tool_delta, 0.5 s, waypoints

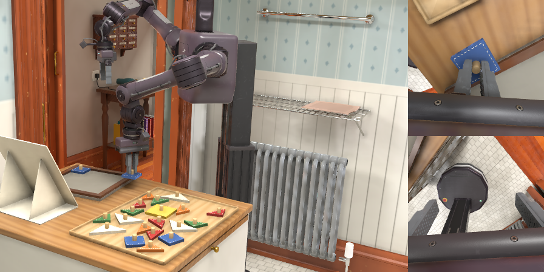R -392 344 2188, 4 100 -2, -36 4 93, 110. L -228 605 1801, 0 100 0, -84 0 -54, 11. Base. Camera 682, 1 25 97, 100 -5 0

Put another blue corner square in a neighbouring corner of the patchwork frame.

R500501500500500500500 L408504504499500498489 B500500500
